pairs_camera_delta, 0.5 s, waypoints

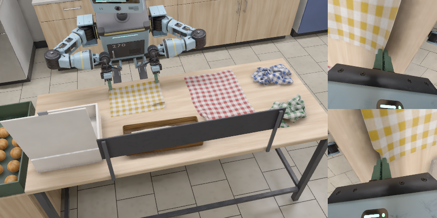R -353 -140 2045, 9 86 50, 17 49 -86, 2. L -50 -190 2080, 9 86 50, -17 -48 86, 2. Base. Camera 1386, -3 -70 -71

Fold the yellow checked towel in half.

R: position x=-1 y=+3 z=+16 rotation rx=-1.9 ry=+0.2 rz=+0.0 grip=-2 | L: position x=-1 y=+3 z=+17 rotation rx=-2.1 ry=+0.1 rz=+0.0 grip=-1 | base forward=+0 left=+0 turn_left=+0.0
